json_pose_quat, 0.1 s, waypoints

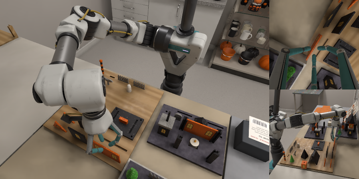R 694 -78 110, 0 0 -100, -100 0 0, 26, tips 0 -20 199, 17 10 200, -17 9 200. Base. Camera 857 118 651, -61 -30 -74, -46 89 1
{"arm": {"position": [0.694, -0.078, 0.110], "rotation": [0.001, -0.708, 0.707, -0.001], "gripper": 0.026, "thumb": [0.000, -0.020, 0.199], "index": [0.017, 0.010, 0.200], "middle": [-0.017, 0.009, 0.200]}, "base": [0.000, 0.000, 0.000]}

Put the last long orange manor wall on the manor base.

{"arm": {"position": [0.695, -0.078, 0.082], "rotation": [0.001, -0.706, 0.708, 0.000], "gripper": 0.015, "thumb": [0.000, -0.015, 0.199], "index": [0.012, 0.007, 0.200], "middle": [-0.012, 0.006, 0.200]}}
